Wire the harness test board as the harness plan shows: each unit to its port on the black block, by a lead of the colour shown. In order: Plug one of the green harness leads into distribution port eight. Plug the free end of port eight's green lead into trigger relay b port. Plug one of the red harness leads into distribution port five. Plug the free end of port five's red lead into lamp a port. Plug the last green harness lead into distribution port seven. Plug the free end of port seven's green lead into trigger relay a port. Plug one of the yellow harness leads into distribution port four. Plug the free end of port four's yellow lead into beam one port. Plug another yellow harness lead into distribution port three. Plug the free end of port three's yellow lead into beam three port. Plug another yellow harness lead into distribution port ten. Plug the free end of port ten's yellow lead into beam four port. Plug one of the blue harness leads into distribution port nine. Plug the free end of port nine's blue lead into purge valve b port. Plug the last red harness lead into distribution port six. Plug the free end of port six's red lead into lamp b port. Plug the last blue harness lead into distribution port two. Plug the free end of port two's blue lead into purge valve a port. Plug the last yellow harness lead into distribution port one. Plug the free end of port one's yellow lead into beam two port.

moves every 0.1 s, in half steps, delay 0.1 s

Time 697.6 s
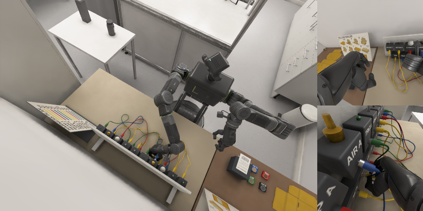C564 R512770282479586453417510556001t518535605i518559609m506544566r490540559l479539553e523708363 L591701296473596497494501600013t517472606i517434608m507456574r490460566l479461559e677680313

R494506494m500500497r500501498l500501499e497524497
R492506493e497524497
R491504490e501518496
R491504490t502517492i505478485m500501499r499501499l500501499e501518496
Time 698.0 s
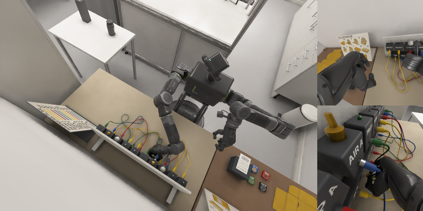C564 R512770282480586454417510556001t518536603i518560610m506544564r491541557l479540552e523711363 L591700296473596497494501600013t517472606i517434608m507456574r490460566l479461559e677680313

R489506490e501518496
Re501514498
R490506492t503517493i505478484r500501499l500501500
hold
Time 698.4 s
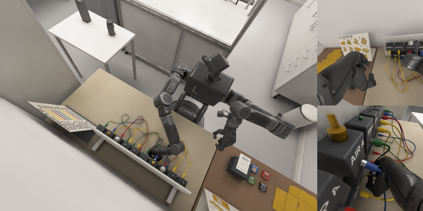C564 R512770282479586454418510556001t517537602i518560610m506545563r490542556l478542551e523713363 L592700297472596497494501600013t517472606i517434608m507456574r490460566l479461559e677680313

hold
R493506496t503515494i505480486r500501500
R495506496t502507499i503488491m500499504r500500503l501498502
R496508499t501496503i501501496m500498508r500498508l501498506
R497508501t501492505i500506498m500498508r500498505l501498507
R499506502t500490505i499507498m500500506
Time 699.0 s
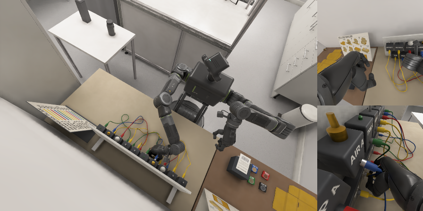C564 R512770281479586453418510556001t518536602i519561608m506543569r490541561l479540555e522713363 L591701296473596497494501600013t517472606i517434608m507456574r490460566l479461559e677680313

R502502505t499490505i498507500m500501504r500500502l500499503
R507484517t499492504l500500502
R512466532r500500502l500500501
R527446551r500500502
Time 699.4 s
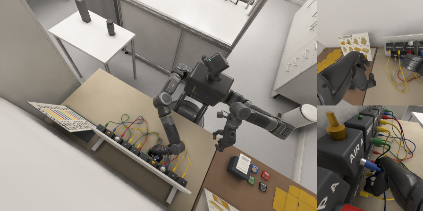C564 R513769283480586454417510555015t518526607i517568607m506543574r490541564l479539559e520710364 L591701296473596497494501600013t517472606i517434608m507456574r490460566l479461559e677680313

R540436569t499498501i500498500
R550430583t499502499
R550432587t500503499
R550434589
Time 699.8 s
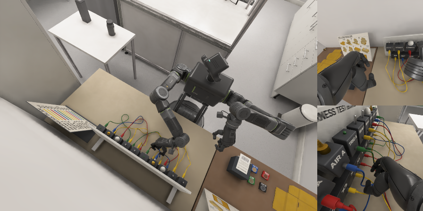C564 R520758295480586453417510555015t517525607i517567607m506543574r490540566l479539559e514700371 L591701296473596497494501600013t517472606i517434608m507456574r490460566l479461559e677680313

R547436586t501502499e495426540
R545440577e512412540
R539448566e517420536
R523466544
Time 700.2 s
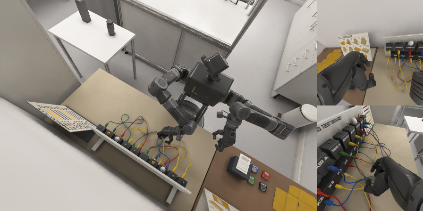C564 R529747310480586453417510555012t518527606i517566607m506543574r490540566l479539559e515686379 L591701296473596497494501600013t517472606i517434608m507456574r490460566l479461559e677680313

hold
R501496504
hold
R501498503
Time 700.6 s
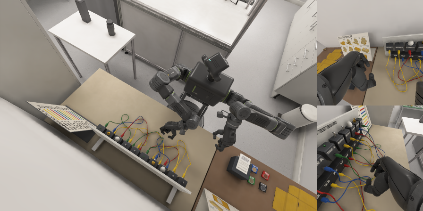C564 R531744314480586454417510555012t518528606i517566607m506543574r490540566l479539559e515684380 L591701296473596497494501600013t517472606i517434608m507456574r490460566l479461559e677680313

R496494492
R488486468
R475478438
R464476416
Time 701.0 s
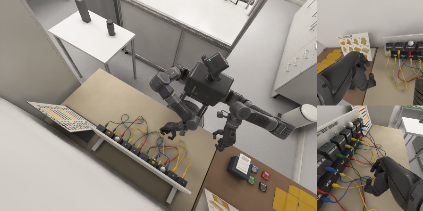C564 R530743310480586454417510556012t518528606i517566607m506543574r490540566l479539559e517685378 L591701296473596497494501600013t517472606i517434608m507456574r490460566l479461559e677680313

R455480404
R452488401498498499500
R455498415
R461504434
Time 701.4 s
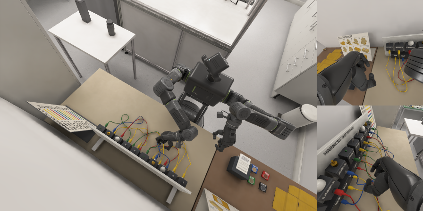C564 R522740292481587454417511555012t518528606i517566607m506543574r490540566l479539559e523691370 L591701296473596497494501600013t517472606i517434608m507456574r490460566l479461559e677680313

R474506459e515536474
R486504480e505526485
R494502494e498518493
hold
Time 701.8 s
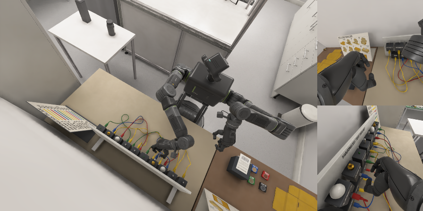C564 R518741284481587454417511555012t518528606i517566607m506543574r490540566l479539559e525695367 L591701296473596497494501600013t517472606i517434608m507456574r490460566l479461559e677680313

hold
hold
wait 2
R499496504
hold
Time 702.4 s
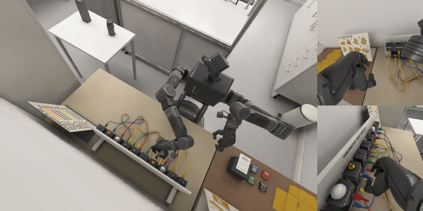C564 R518741284480586454417511555012t518528606i517566607m506543574r490540566l479539559e525696367 L591701296473596497494501600013t517472606i517434608m507456574r490460566l479461559e677680313

hold
R499498504
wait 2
R495508496e500518494
R491518490e500530487
R489526488e501536484
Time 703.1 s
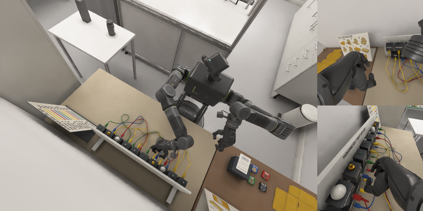C564 R517742283480586453417511555012t518528606i517566607m506543574r490540566l479539559e525698366 L591701296473596497494501600013t517472606i517434608m507456574r490460566l479461559e677680313

R491522490e500532487
R495514496
hold
hold
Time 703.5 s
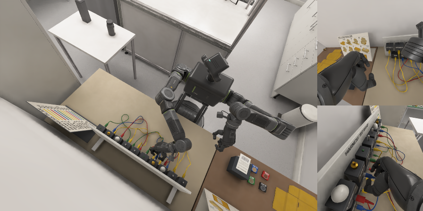C564 R515746281481586454417511555012t518528606i517566607m506543574r490540566l479539559e525702365 L591701296473596497494501600013t517472606i517434608m507456574r490460566l479461559e677680313

hold
R499498502
hold
hold
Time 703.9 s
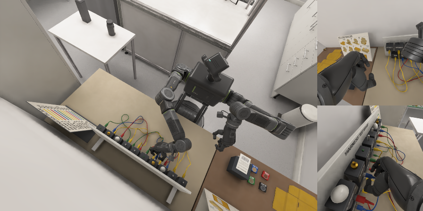C564 R515746281480586454417511555012t518528606i517566607m506543574r490540566l479539559e525702364 L591701296473596497494501600013t517472606i517434608m507456574r490460566l479461559e677680313

Rt500504500i501495500
hold
hold
Rt500502500i500495500
Rt500502500
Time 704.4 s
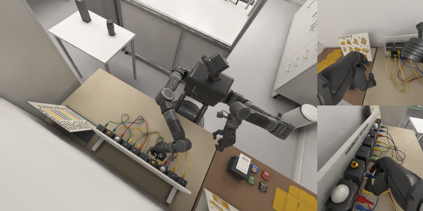C564 R516746281480586454417511555006t518531606i518562607m506543574r490540566l479539559e525702364 L591701296473596497494501600013t517472606i517434608m507456574r490460566l479461559e677680313

Rt500502500i500495500
Rt500497500i501495500
Rt500499500i500499500
Rt500507496i501494496m500500499r500500499l500500499
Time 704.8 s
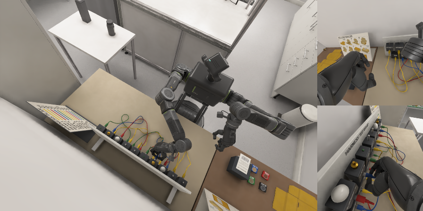C564 R515746281480586454417511555004t518531606i519557608m507543574r490540566l479539559e525702364 L591701296473596497494501600013t517472606i517434608m507456574r490460566l479461559e677680313

Rt501516493i502488492m500500497r500500497l501500497
Rt502520489i504484488
Rt502518490m500500497r500500497
Rt502520489i501481487m500500497r500500497l501500498
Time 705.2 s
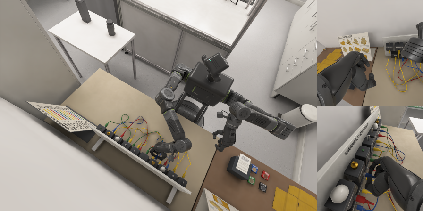C564 R515746281480586453417511555001t517534606i520557608m507543571r490540563l479539557e525702364 L591701296473596497494501600013t517472606i517434608m507456574r490460566l479461559e677680313

Rt503519489m500500497l500500498
Rm500500497r500500497l500500498
Rm500500497l500500498
Rm500500497r500501497l500501498
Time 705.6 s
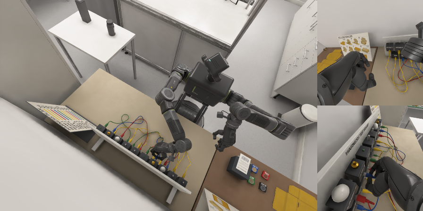C564 R516746281481586453417511555001t517534606i518557608m507544567r490540560l479539554e525702364 L591701296473596497494501600013t517472606i517434608m507456574r490460566l479461559e677680313

hold
R496498501m500501497l500501498
R493498496r500501498e508514490
R492498493e508518490
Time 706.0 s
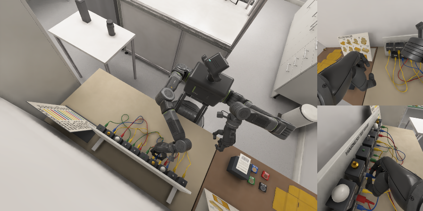C564 R516746281481587454417511555001t517534606i518557608m507544563r490541557l478541552e525703364 L591701296473596497494501600013t517472606i517434608m507456574r490460566l479461559e677680313

R491498490e508520488 L497498501
R489498490r499502499l500501499e507514492
Re505514491
hold
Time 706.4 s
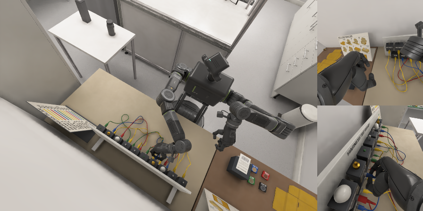C564 R515746280481587454417511555001t516535606i518557609m507545563r490543556l478542551e526705363 L591701296473596497494501600013t517472606i517434608m507456574r490460566l479461559e677680313

R491500495
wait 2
R492500497t502510495i502490494
R496498499t500500501i500499500
R497498501t500499500i500501500
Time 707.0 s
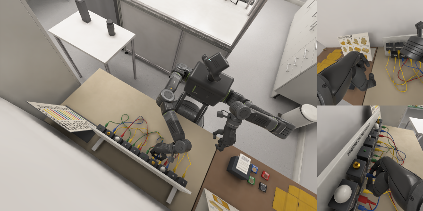C564 R515746280480586454417511555001t516535606i518557608m507545563r490543555l478542551e525706363 L591701296473596497494501600013t517472606i517434608m507456574r490460566l479461559e677680313

R501498504t500498500i500502500
Rt501497501i500502500
R504494508t500496501i499502500
R512478521502496501500t500491500i498510499m500499504r500498504l500499503
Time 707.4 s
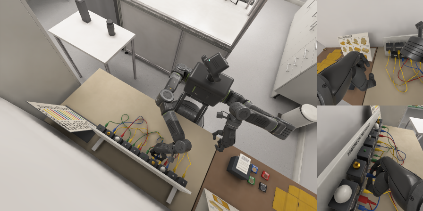C564 R515746280480586454417511555005t516532606i518560609m507545563r490543555l478542551e525705363 L591701296473596498494501600013t517472606i517434608m507456574r490460566l479461559e677680313

R522458541502490501500t500487501i498514499m500499507
R534450567504480499500t499488501i498515499m500498507r500498507l501498506e454448541
R543450585506472500500t500493500m500500506r500500504l501500503e450428559 Le499502497
R542454586510466501500m500500504r500500504l500500503e456422565 Le501496503
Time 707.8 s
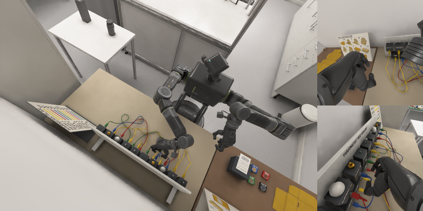C564 R520739288484587454413509548025t515518607i516575608m507543570r490541561l478540555e517696371 L591701296473596497494501600013t517472606i517434608m507456574r490460566l479461559e677680313

R532454579512460502500i500501500m500501503l500500502e461436563
R523454569514458503500r500500502e467446560
R517452561512458502500r500500502e472446564
R517450556512458502500l501500501e476450564
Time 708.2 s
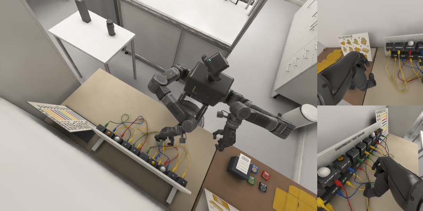C564 R527731302494590457403505525028t516517607i516577608m507544574r490541564l478540558e510685383 L591701296473596497494501600013t517472606i517434608m507456574r490460566l479461559e677680313

R515450556511458504500r500499501e475462561
R515452556511458504500r500499501
R515450556511458504500l500499501
R516448563511456504500
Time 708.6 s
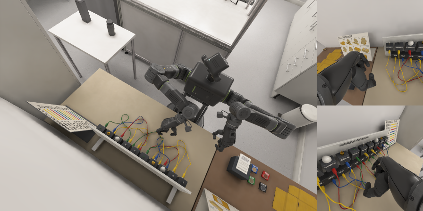C564 R530722313502593463400502497028t516517607i516577608m507544574r490540566l479540559e505678395 L591701296473596497494501600013t517472606i517434608m507456574r490460566l479461559e677680313

R521448569511458504500
R525446581509460503500
R530450586509464503500
R528460579508472503500
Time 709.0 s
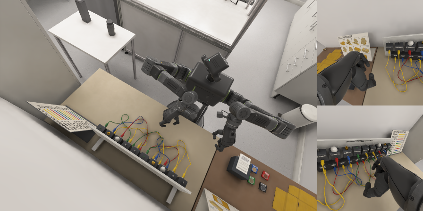C564 R534713326509595471404500471028t516517607i516577608m507544574r490540566l478539560e500676407 L591701296473596497494501600013t517472606i517434608m507456574r490460566l479461559e677680313

R525474562504482501500
R515486535502492501500
R507492517
hold
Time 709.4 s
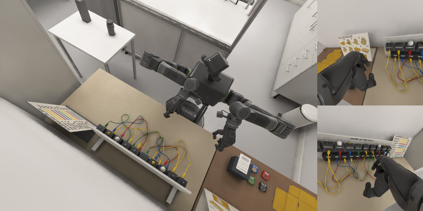C564 R538708337511596474408499460028t516517607i516577608m507544574r490540566l478539560e499675412 L591701296473596497494501600013t517472606i517434608m507456574r490460566l479461559e677680313

R501498503
hold
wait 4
R502498501
hold
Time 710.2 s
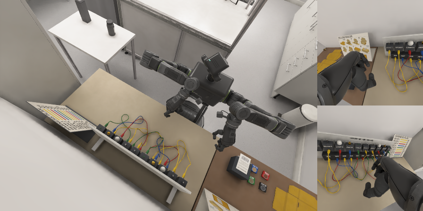C564 R538708337511596475408500460028t516517607i516577608m507544574r490540566l478539560e499675412 L591701296473596497494501600013t517472606i517434608m507456574r490460566l479461559e677680313

hold
hold
hold
hold
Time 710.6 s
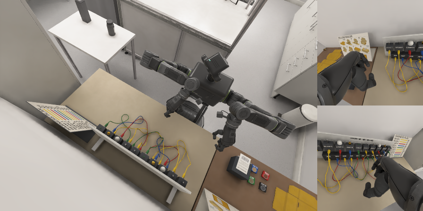C564 R538708337511596475408500460028t516517607i516577608m507544574r490540566l478539560e499675412 L591701296473596497494501600013t517472606i517434608m507456574r490460566l479461559e677680313

hold
hold
hold
hold
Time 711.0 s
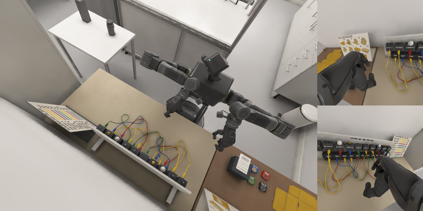C564 R538708337511596475408500460028t516517607i516577608m507544574r490540566l478539560e499675412 L591701296473596497494501600013t517472606i517434608m507456574r490460566l479461559e677680313

hold
hold
hold
hold
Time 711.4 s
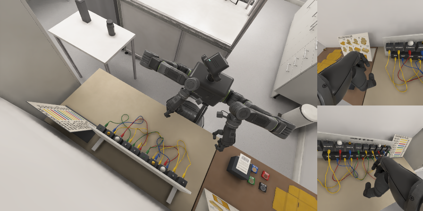C564 R538708337511596475408500460028t516517607i516577608m507544574r490540566l478539560e499675412 L591701296473596497494501600013t517472606i517434608m507456574r490460566l479461559e677680313

done
